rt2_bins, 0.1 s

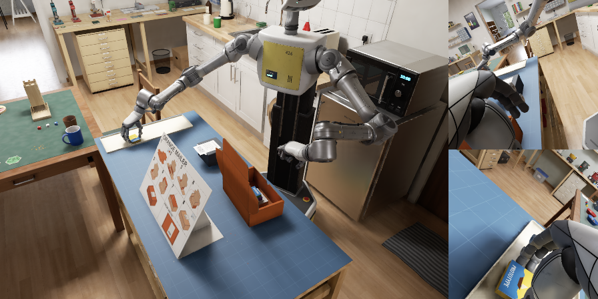R 649 -580 21, 3 -1 -100, 97 -25 3, 48, tips 13 17 134, 25 80 136, 6 81 135, -11 79 131. L 518 278 172, -27 -22 -94, 10 96 -26, 58, tips 13 -14 134, 25 -88 135, 7 -88 135, -11 -44 71. Base. Camera 1521 670 992, -65 -48 -59, -59 81 -1

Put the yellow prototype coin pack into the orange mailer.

0 128 128 133 128 129 128 179 128 131 128 128 126 128 128 127 128 128 128 128 128 128 128 128 128 128 111 128 128 128 128 128 128 128 128 128 128 128 128 128 128 128
